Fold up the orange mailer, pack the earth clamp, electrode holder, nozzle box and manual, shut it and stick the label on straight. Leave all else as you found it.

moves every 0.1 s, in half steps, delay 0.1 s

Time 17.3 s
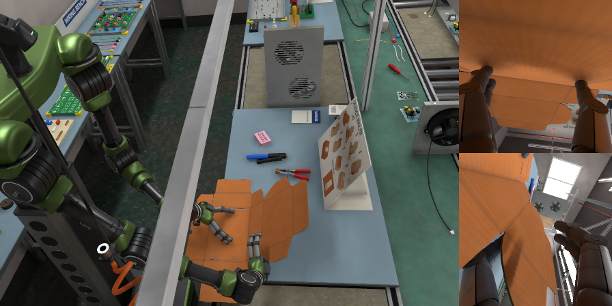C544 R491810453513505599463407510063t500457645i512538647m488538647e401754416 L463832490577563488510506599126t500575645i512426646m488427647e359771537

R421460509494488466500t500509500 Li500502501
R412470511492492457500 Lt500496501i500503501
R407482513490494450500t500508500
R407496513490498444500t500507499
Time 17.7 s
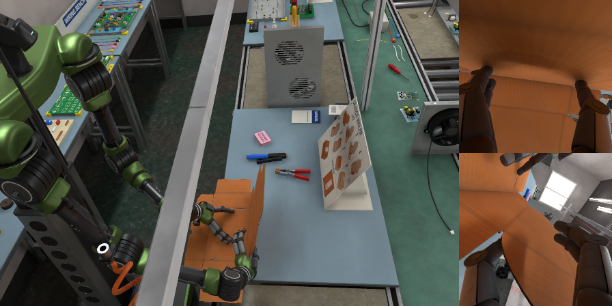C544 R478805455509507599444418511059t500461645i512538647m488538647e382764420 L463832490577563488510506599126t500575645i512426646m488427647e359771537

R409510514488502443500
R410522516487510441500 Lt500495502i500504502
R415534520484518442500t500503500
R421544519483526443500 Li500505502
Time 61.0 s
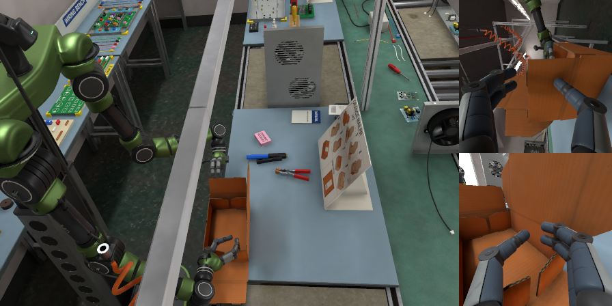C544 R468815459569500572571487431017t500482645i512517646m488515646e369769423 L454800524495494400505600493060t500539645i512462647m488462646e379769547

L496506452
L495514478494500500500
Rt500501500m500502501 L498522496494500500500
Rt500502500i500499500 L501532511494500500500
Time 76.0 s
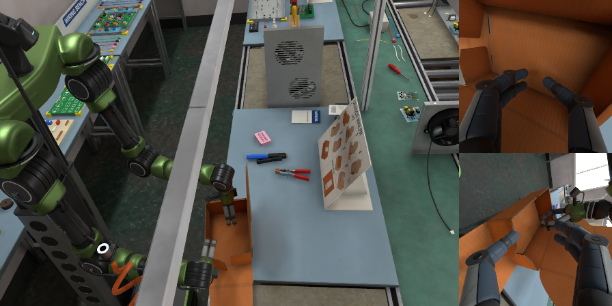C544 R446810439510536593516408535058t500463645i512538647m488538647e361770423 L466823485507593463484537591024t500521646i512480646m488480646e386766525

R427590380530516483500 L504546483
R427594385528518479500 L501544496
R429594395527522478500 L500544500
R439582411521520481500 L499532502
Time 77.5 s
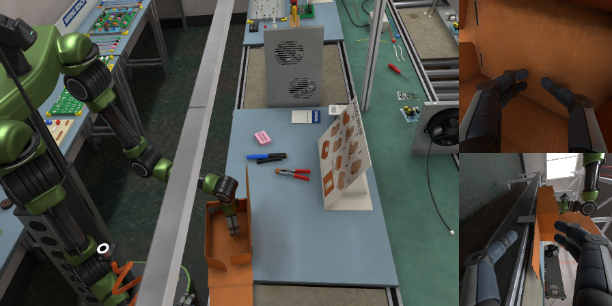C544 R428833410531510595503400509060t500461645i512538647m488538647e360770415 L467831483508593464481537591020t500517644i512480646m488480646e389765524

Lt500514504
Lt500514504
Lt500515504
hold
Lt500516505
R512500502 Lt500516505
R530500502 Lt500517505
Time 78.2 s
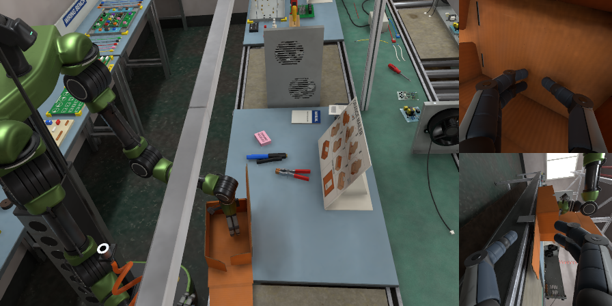C544 R428833410531509595503400509060t500461645i512538647m488538647e360770415 L467831483508593464481537591022t500519645i512480646m488480646e389765524

R547500503498500499500
R557498504 Lt500517504
R551490504496502502500 Lt500518504
R533476504493502502500
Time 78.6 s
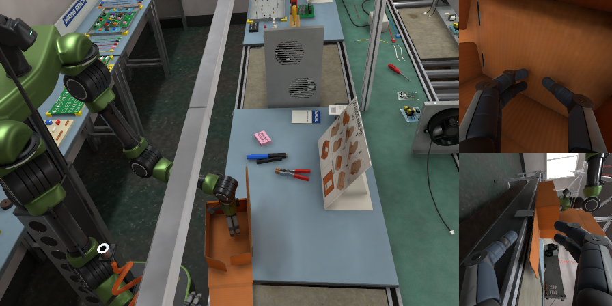C544 R435833410531510595503400509060t500461645i512538647m488538647e364769412 L467831483508593464481537591022t500519645i512480646m488480646e389765524

R527462505492500503500
R533454507492500503500 Lt500519503
R546452511492500503500
R553454511493500502500
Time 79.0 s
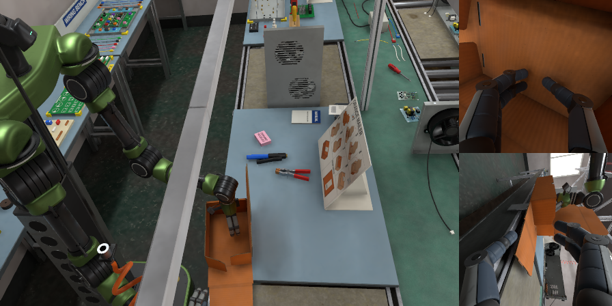C544 R442827411531515594505401514060t500461645i512538647m488538647e364769413 L467831483508593464481537591023t500520645i512480646m488480646e389765523

R548450515497496500500 Lt500519504
R536440520501488498500 Lt500519504
R522430532508482497500
R515420544514476496500
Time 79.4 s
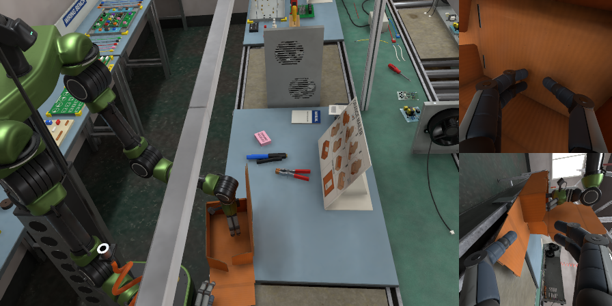C544 R448819413528516595505401516060t500461645i512538647m488538647e367768413 L468831483508593464481537591023t500520645i512480646m488480646e389765523

R515418560518474494500 Lt500520504
R516422574522470493500
R518434589523468491500
R521448599525464490500
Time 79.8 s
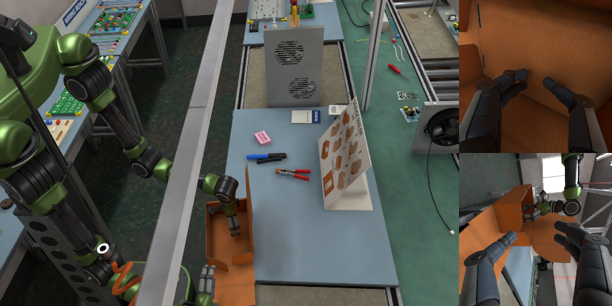C544 R450805425511504599499400504060t500461645i512538647m488538647e371767414 L468831482508593464481537591023t500520645i512480646m488480646e389765523

R517466601522470490500
R510482593518478491500
R502496578514490493500
R500502558511496496500 Lt500521504
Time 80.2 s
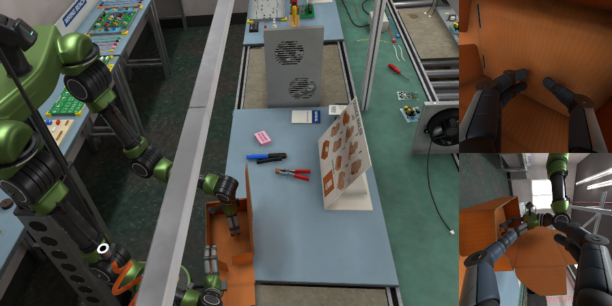C544 R452800439498494600494400494060t500461645i512538647m488538647e375766415 L468831483508593464481537591023t500520645i512480646m488480646e389765523

R499510536510500498500
R500518513
R500526494506500500500
R501532483506500500500
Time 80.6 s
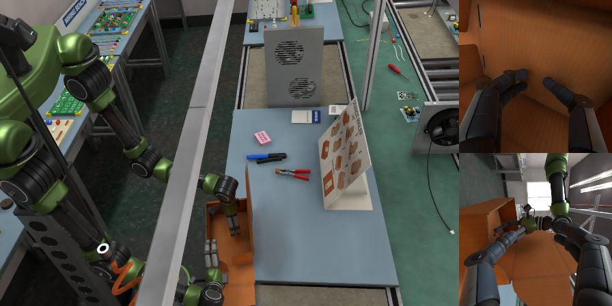C544 R452803444497488599493401488060t500461645i512538647m488538647e376766417 L468831482508593463481538591024t500521645i512480646m488480646e389765523

R500540482
R500548487499500502500
R500546497490500499500 Lt500522504
R499536504479502497500
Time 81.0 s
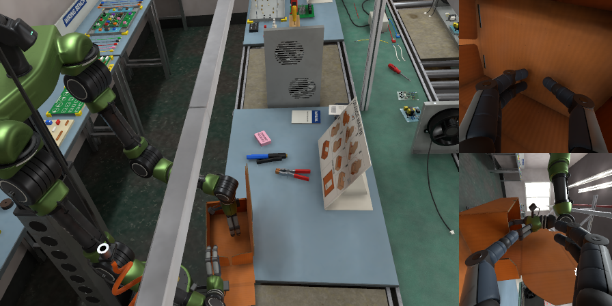C544 R452810441497488599493401488059t500462645i512538647m488538647e380765414 L468831482508593463481537591024t500521645i512480646m488480646e389765523

R497522513464504493500
R495510522445506490500
R495502527429506487500
R495498530420508489500
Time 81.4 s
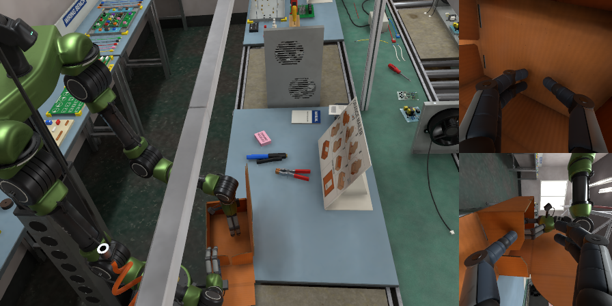C544 R452813444499514599489402514060t500461645i512538647m488538647e371768419 L468830482508593463481537591024t500521645i512480646m488480646e389765523

R497500531416510491500 Lt500522504
R498504533413512494500
R500508531412512496500
R501514530415512495500
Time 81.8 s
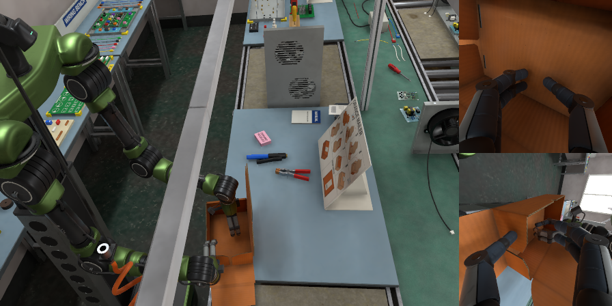C544 R451815448505559581488420559060t500461645i512538647m488538647e361770426 L468830482508593463481538591024t500521645i512480646m488480646e389765523

R502516525422512496500
R503514521434510497500
R504510514453508497500
R503506508473504498500
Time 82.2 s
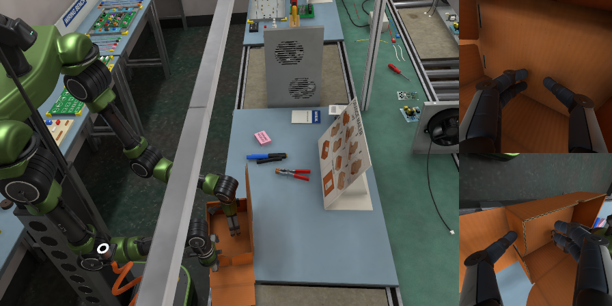C544 R452818451510585552491449586060t500461645i512538647m488538647e359771429 L468830482508593463481538591024t500521645i512480646m488480646e389765523

hold
hold
hold
hold
R500504497t500504500i500496500m500496500
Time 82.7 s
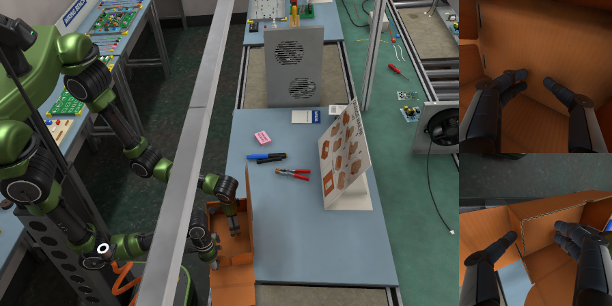C544 R452819451511587547491454588060t500461645i512538647m488538647e359771429 L468830482508593463481538591024t500521645i512480646m488480646e389765523

R500508494t500505500i500495500m500495500 Lt500523504
R499512492498500499500t500505500i500495500m500495500
R499514492496500499500t500505500i500495500m500495500
R501518493490502499500t500505500i500495500m500495500
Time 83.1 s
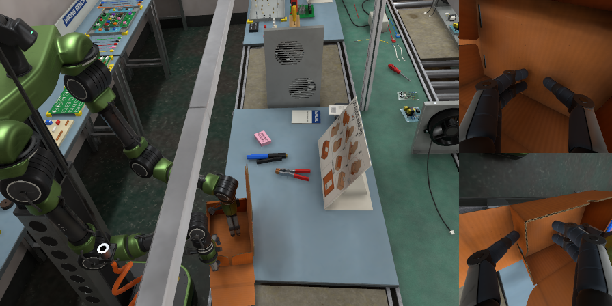C544 R452820450511588547491454588051t500466645i512534647m488534647e359771429 L468830482508593463481538591024t500521646i512480646m488480646e389765523

R501520496483502501500t500505500i500495500m500495500
R501520498479504500500t500505500i500495500m500495500
R501518498477502499500t500505500i500494500m500495500
R501516498480502499500t500505500i500494500m500495500
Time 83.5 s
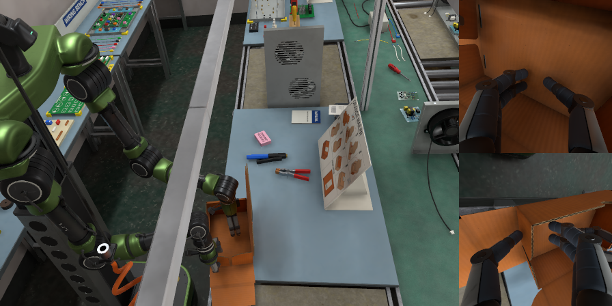C544 R452824449512592537493463593038t500472645i512527647m488527647e359770430 L468830482508593463481538591024t500521646i512480646m488480646e389765523

R503514497480502499500t500505500i500495500m500495500
R501512496483502499500t500505500i500494500m500495500
R501512496484502500500t500505500i500494500m500495500
R498510496487502500500t500505500i500494500m500495500
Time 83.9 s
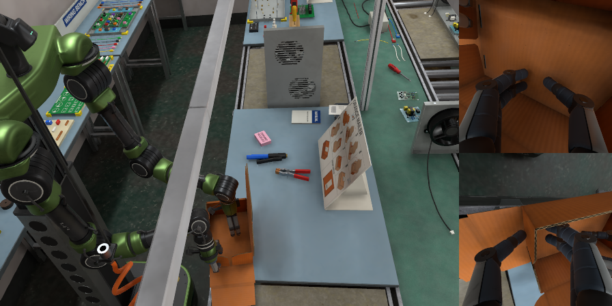C544 R452826448513595528493473596026t500478645i512521647m488522647e360770430 L468830482508593463481538591024t500521646i512480646m488480646e389765523

R501508496490502499500t500505500i500494500m500495500
R500506494492502501500t500505500i500494500m500495500
R501506496492502501500t500505500i500494500m500495500
R500504497t500505500i500494500m500495500
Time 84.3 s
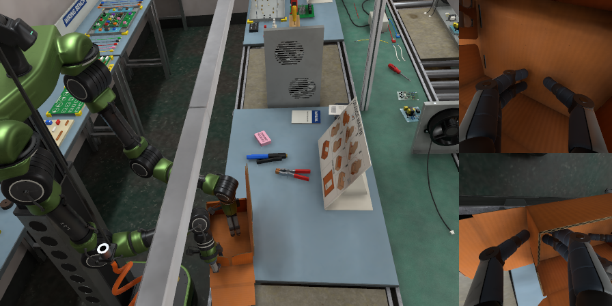C544 R452827447513597523494478597014t500484645i512514647m488516647e361770431 L468830482508593463481538591024t500521646i512480646m488480646e389765523

Rt500505500i500494500m500495500
Rt500505500i500494500m500495500
Rt500505500i500494500m500495500
Rt500505500i500495500m500495500
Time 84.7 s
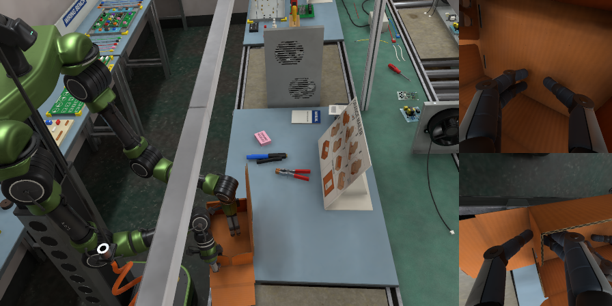C544 R452828447513597521495479598003t500489646i512508647m488511647e361770431 L468830482508593463481538591024t500521646i512480646m488480646e389765523

Rt500501500m500495500
R500498500506500500500t500501500m500497500
R500494497518500500500t500510496i500491496m500494497
R501490496530500502500t500520489i500484492m500487493
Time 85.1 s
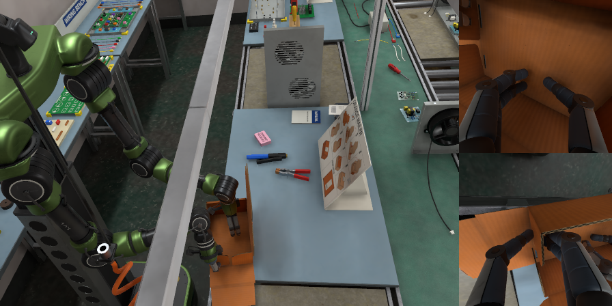C544 R452827447513597523495478597001t500489646i512506648m488508647e361770431 L468830482508593463481538591024t500521646i512480646m488480646e389765523

R501488496534500500500t500528482i500477487m500480489
R501486496530500499500t500527483m500480489
Ri500477487m500479489
hold
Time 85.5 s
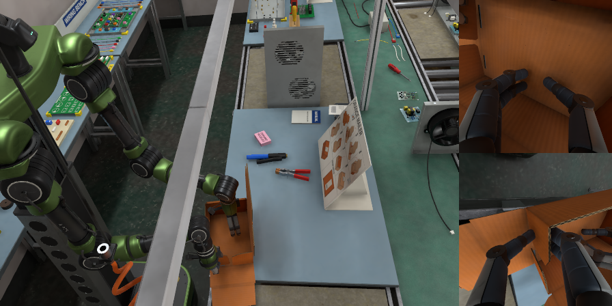C544 R452827446513591539495461592000t500492645i512505647m488507646e359771429 L468830482508593463481537591024t500521646i512480646m488480646e389765523

hold
hold
hold
R507496495490498499500t500523487i500479488m500481490 Lt500503502i500504500m500505500
R510500488479496500500t500518491i500483491m500485493 L492522506t500497500
